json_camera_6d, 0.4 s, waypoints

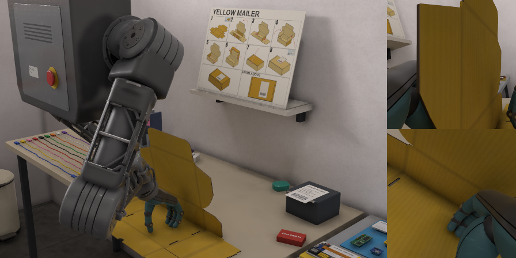R -96 273 1395, -6 94 35, 76 -19 62, 49, tips 15 14 124, 21 79 125, 4 78 126, -12 80 122. L -69 170 1519, 48 77 -42, -76 60 25, 19, tips 15 -31 124, 21 -65 125, 4 -65 125, -12 -64 122. Base. Camera 1440, -1 -96 -29
{"right": {"position": [-0.096, 0.273, 1.395], "rotation": [-0.649, -0.298, 0.700, 0.759, -0.187, 0.624], "gripper": 0.049, "thumb": [0.015, 0.014, 0.124], "index": [0.021, 0.079, 0.125], "middle": [0.004, 0.078, 0.126], "ring": [-0.012, 0.080, 0.122]}, "left": {"position": [-0.069, 0.170, 1.519], "rotation": [-0.444, -0.200, -0.874, -0.759, 0.603, 0.247], "gripper": 0.019, "thumb": [0.015, -0.031, 0.124], "index": [0.021, -0.065, 0.125], "middle": [0.004, -0.065, 0.125], "ring": [-0.012, -0.064, 0.122]}, "base": [0.000, 0.000, 0.000]}

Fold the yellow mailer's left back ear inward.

{"right": {"position": [-0.097, 0.280, 1.395], "rotation": [-0.648, -0.300, 0.700, 0.758, -0.168, 0.630], "gripper": 0.054, "thumb": [0.015, 0.014, 0.124], "index": [0.021, 0.079, 0.125], "middle": [0.003, 0.088, 0.128], "ring": [-0.012, 0.081, 0.122]}, "left": {"position": [-0.103, 0.186, 1.577], "rotation": [-0.429, -0.192, -0.883, -0.781, 0.570, 0.256], "gripper": 0.000, "thumb": [0.017, -0.056, 0.115], "index": [0.020, -0.048, 0.120], "middle": [0.004, -0.056, 0.122], "ring": [-0.012, -0.062, 0.122]}, "base": [0.000, 0.000, 0.000]}
